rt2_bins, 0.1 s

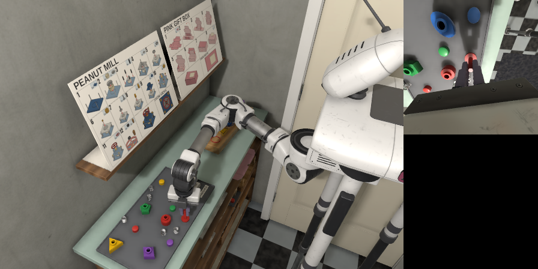R 591 213 54, 0 0 -100, -95 -30 0, 11. Base. Camera 233 817 1015, 34 -69 -64, -90 -44 1

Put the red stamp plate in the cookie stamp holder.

0 128 128 138 128 128 128 255 128 128 128
